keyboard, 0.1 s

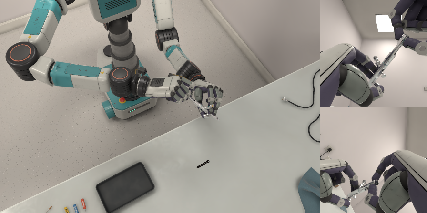R 83 793 437, 75 57 -33, 61 -79 3, 0, tips 18 37 104, 21 57 104, 7 32 71, -8 28 64, -17 31 57. L 143 847 418, 0 12 -99, -57 82 10, 21, tips 14 -29 122, 23 -65 122, 5 -66 123, -8 -29 64, -17 -31 56. Camera 1928, -1 89 46, 100 1 0

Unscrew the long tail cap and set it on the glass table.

R> k7 q5 j3 L> x15
